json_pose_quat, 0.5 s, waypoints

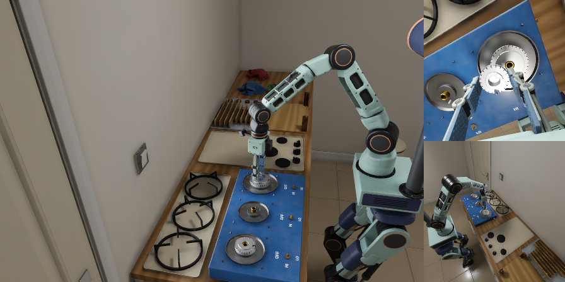R 494 109 1009, 0 0 -100, -20 -98 0, 53. Base. Camera 339 1294 1886, 24 -82 -51, -97 -25 -5
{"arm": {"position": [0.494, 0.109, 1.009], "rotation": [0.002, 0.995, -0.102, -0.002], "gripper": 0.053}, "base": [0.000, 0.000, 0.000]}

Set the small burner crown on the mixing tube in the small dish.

{"arm": {"position": [0.493, 0.228, 0.991], "rotation": [-0.003, 1.000, 0.000, -0.001], "gripper": 0.044}}
